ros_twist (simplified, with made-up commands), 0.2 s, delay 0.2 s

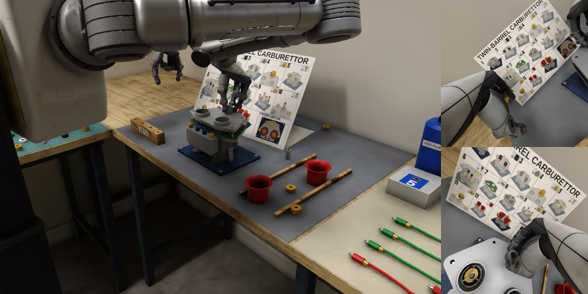R 536 -108 146, -19 5 -98, 97 -10 -20, 16, tips 16 34 134, 26 66 135, 6 66 135, -11 46 60. L 547 163 182, 0 0 -100, -96 27 0, 36, tips 13 -15 134, 16 -87 135, 7 -47 80, -11 -43 71. Base. Camera -285 -764 537, 68 58 -45, 64 -77 -2

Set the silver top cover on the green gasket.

right_twist: {linear: {x: 0.001, y: 0.002, z: -0.012}, angular: {x: 0.00, y: 0.00, z: 0.00}}
right_gripper: {position: 0.001}
right_thumb: {thumb_x: 0.000, thumb_y: 0.000, thumb_z: 0.000}
right_index: {index_x: 0.000, index_y: 0.000, index_z: 0.000}
right_middle: {middle_x: 0.000, middle_y: 0.000, middle_z: 0.000}
right_ring: {ring_x: 0.000, ring_y: 0.000, ring_z: 0.000}
left_twist: {linear: {x: 0.000, y: 0.000, z: 0.000}, angular: {x: 0.00, y: 0.00, z: 0.00}}
left_gripper: {position: 0.037}
left_thumb: {thumb_x: 0.000, thumb_y: 0.000, thumb_z: 0.000}
left_index: {index_x: 0.000, index_y: 0.000, index_z: 0.000}
left_middle: {middle_x: 0.000, middle_y: 0.000, middle_z: 0.000}
left_ring: {ring_x: 0.000, ring_y: 0.000, ring_z: 0.000}
cmd_vel: {linear: {x: 0.000, y: 0.000}, angular: {z: 0.00}}
